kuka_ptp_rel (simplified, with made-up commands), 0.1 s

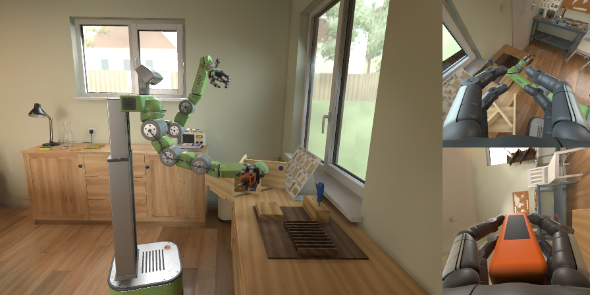R joints 24 33 33 29 -53 -126 -46, 454 -633 1007, -58 -81 11, 1 -14 -99, 35, tips 18 -25 145, 18 26 145, -18 26 146, -18 -24 145. L joints -22 72 69 21 102 -143 132, 475 -148 1423, 22 -82 -53, -96 -26 0, 30, tips 18 22 147, 18 -23 147, -18 -23 146, -18 23 146. Torso joints 590. Base. Camera 74 -1603 1362, 26 94 -20, 97 -26 1

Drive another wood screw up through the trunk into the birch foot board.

R: PTP_REL {A1 0.13, A2 -1.41, A3 0.24, A4 0.31, A5 -3.92, A6 0.12, A7 0.93}
R: GRIP(19.8)
L: GRIP(30.2)
